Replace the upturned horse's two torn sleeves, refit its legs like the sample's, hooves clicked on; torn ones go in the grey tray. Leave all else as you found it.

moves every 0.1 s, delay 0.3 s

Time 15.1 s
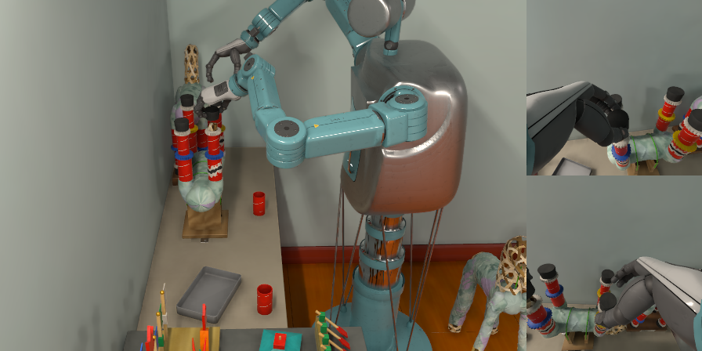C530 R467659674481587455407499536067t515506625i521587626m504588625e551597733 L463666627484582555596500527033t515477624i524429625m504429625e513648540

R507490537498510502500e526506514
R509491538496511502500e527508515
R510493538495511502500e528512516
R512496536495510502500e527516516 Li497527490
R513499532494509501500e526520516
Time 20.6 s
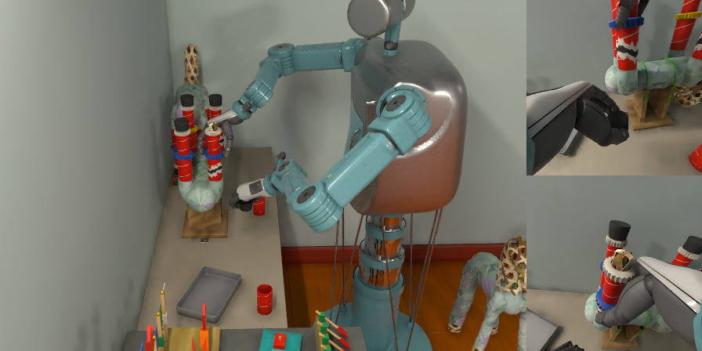C530 R462700628484588454405500533062t515508625i521585626m504584625e515656712 L486741618485582556596500526035t515479624i521428626m505428626e532685528

Rt500504500i500496500m500495500 L502552496e514521516
Rt500504500i500495500m500495500 L501541497e511516514
Rt500499500i500495500m500500499 L501527499
Ri500494500m500501500 L500515500
R500500500t500502500i500498500m500498500 L500508499t500493499i500505499m500502499
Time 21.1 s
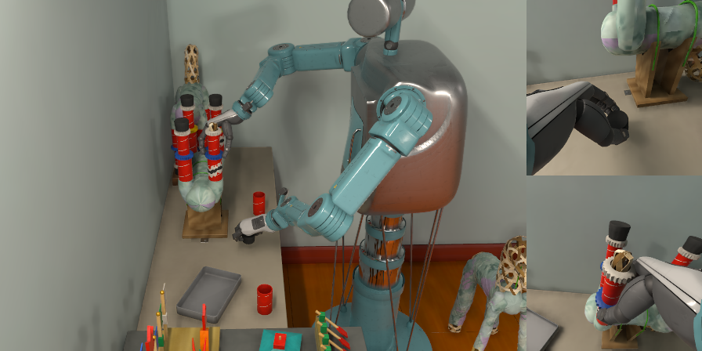C530 R462700628484588454405500533051t515513625i521579626m504578626e515656712 L488771616485582555596500527036t515479624i521429626m505428625e540697535

Rt500508499i500497499m500496500 L500503500t500498500i500502500m500501500
Rt501512499i500495499m500495499 L500502500t500501500i500499500m500499500
Rt501512499i500494499 Lt500501500m500498500
Rt501512499i500492499m500495499 Lt500501500i500498500m500498500
Lt500502500i500497500m500497500
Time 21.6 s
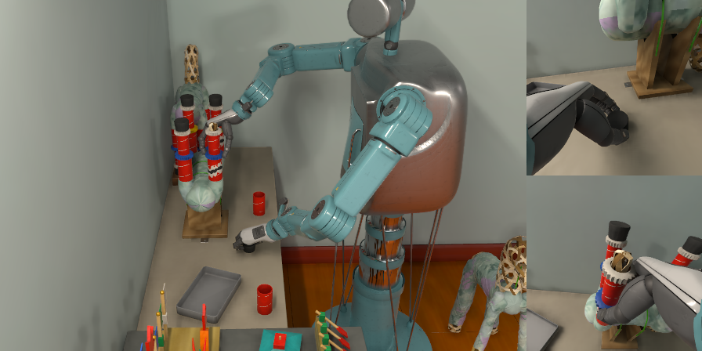C530 R462700628484588454405500533049t515513624i521576626m504577626e515656712 L488777616485582555596500527037t515480624i521428626m504428625e543700539

Lt500505500i500493500m500494500
Lt500507500i500492500m500492500
L500500500
hold
R500499500 L500499500
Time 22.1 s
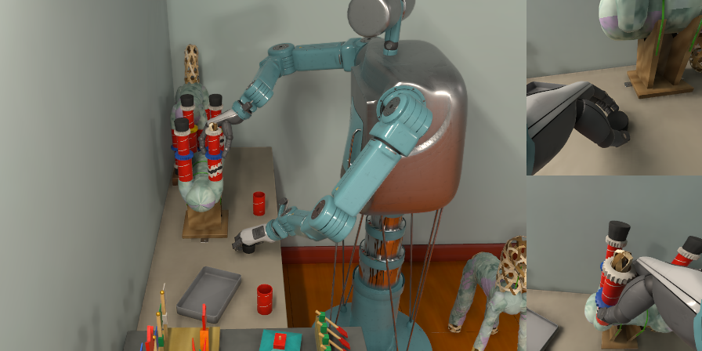C530 R462700628484588454405500533047t515514625i521576626m504577625e515656712 L488777616485582555596500527047t515484624i521422626m504422626e543700539

R500496499 L500492500t500501500i500499500m500499500
R501491499501500499500 L500482500
R501484499 L498467500e489486486
R501478499e497484499 L495454500e485479482
R501473499 L491447500e483476483
